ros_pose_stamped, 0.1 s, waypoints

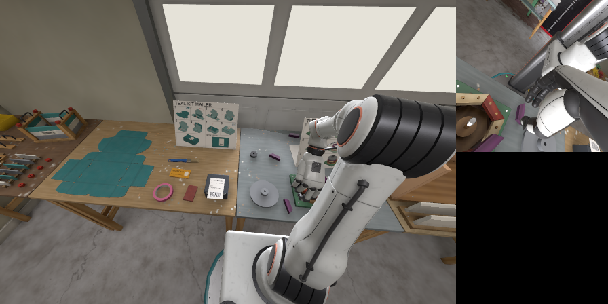R 387 -153 137, 3 8 -100, -100 9 -3, 32, tips 22 39 176, 34 93 177, 9 93 178, -14 57 94, -30 55 84. Base. Camera 19 163 799, 65 6 -76, 9 -100 0
pose: {position: {x: 0.3873, y: -0.1532, z: 0.1370}, orientation: {x: -0.676, y: 0.736, z: 0.018, w: 0.039}}
gripper: {position: 0.0323}
thumb: {thumb_x: 0.0217, thumb_y: 0.0394, thumb_z: 0.1762}
index: {index_x: 0.0337, index_y: 0.0929, index_z: 0.1774}
middle: {middle_x: 0.0093, middle_y: 0.0931, middle_z: 0.1776}
ring: {ring_x: -0.0137, ring_y: 0.0569, ring_z: 0.0937}
little: {little_x: -0.0300, little_y: 0.0554, little_z: 0.0843}
base: {forward: 0.0000, left: 0.0000, turn_left: 0.000}

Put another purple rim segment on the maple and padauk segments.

pose: {position: {x: 0.3641, y: -0.1317, z: 0.1017}, orientation: {x: -0.438, y: 0.895, z: 0.022, w: 0.080}}
gripper: {position: 0.0325}
thumb: {thumb_x: 0.0218, thumb_y: 0.0392, thumb_z: 0.1762}
index: {index_x: 0.0337, index_y: 0.0930, index_z: 0.1774}
middle: {middle_x: 0.0093, middle_y: 0.0930, middle_z: 0.1776}
ring: {ring_x: -0.0138, ring_y: 0.0565, ring_z: 0.0939}
little: {little_x: -0.0302, little_y: 0.0556, little_z: 0.0833}
base: {forward: -0.0002, left: 0.0001, turn_left: 0.001}
